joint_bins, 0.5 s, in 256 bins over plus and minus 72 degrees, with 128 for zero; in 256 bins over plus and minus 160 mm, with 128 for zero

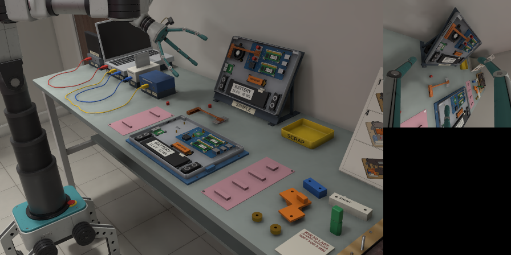R joints 87 48 -96 106 -144 110 -12, 590 -380 181, 39 -73 -56, -55 -67 49, 175, tips 0 -97 200, 83 48 199, -84 48 199. Torso joints 428. Base. Camera -231 -1669 680, 46 76 -46, 83 -56 -8

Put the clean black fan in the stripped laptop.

127 107 115 98 131 131 142 255 128 128 128 128 128 128 128 128 128 128 128 129 128
